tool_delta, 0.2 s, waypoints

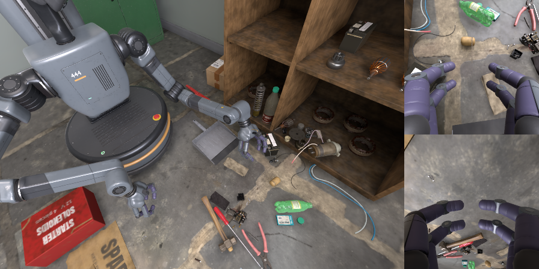R -331 900 277, 17 99 0, -1 0 100, 26, tips 22 -23 156, 22 23 156, -22 23 156, -22 -23 156. L 212 892 528, 31 83 -46, -82 -1 -57, 69, tips 22 44 176, 22 -44 176, -22 -44 176, -22 44 176. Camera 1019, -7 80 60, 100 9 0

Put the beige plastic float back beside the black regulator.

R500500500500500500501t500500500i500499500m500500500r500501500 L572496572501511500501t500500500i500500500m500500500r500500500
